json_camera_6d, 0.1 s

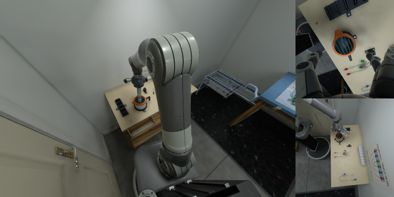R -69 -47 808, -2 62 78, -11 -78 62, 137, tips 0 -81 176, 30 123 159, 0 79 178, -30 124 157. Camera 777, 0 -64 -77
{"arm": {"position": [-0.069, -0.047, 0.808], "rotation": [-0.994, 0.074, -0.078, -0.106, -0.780, 0.616], "gripper": 0.137, "thumb": [0.000, -0.081, 0.176], "index": [0.030, 0.123, 0.159], "middle": [0.000, 0.079, 0.178], "ring": [-0.030, 0.124, 0.157]}}

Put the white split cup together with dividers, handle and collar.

{"arm": {"position": [-0.069, -0.052, 0.803], "rotation": [-0.994, 0.075, -0.076, -0.106, -0.777, 0.620], "gripper": 0.138, "thumb": [0.000, -0.082, 0.176], "index": [0.030, 0.125, 0.157], "middle": [0.000, 0.079, 0.178], "ring": [-0.030, 0.124, 0.158]}}
